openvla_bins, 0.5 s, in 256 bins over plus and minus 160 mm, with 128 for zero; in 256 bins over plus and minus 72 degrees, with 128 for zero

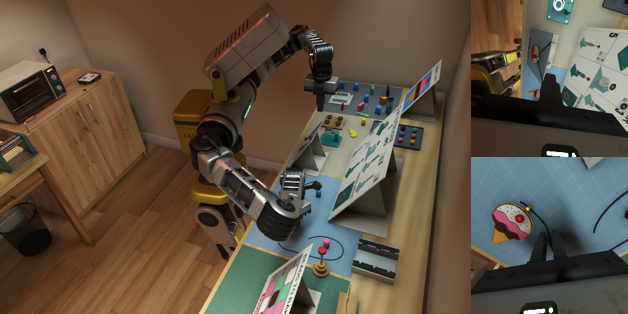R 210 223 1219, 12 76 64, 55 48 -68, 13. L 313 -182 1276, 12 76 63, 88 22 -43, 0. Base. Camera 982, -12 -76 -64

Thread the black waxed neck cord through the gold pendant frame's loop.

128 128 128 128 129 128 0 128 128 128 128 128 128 0 128 128 128
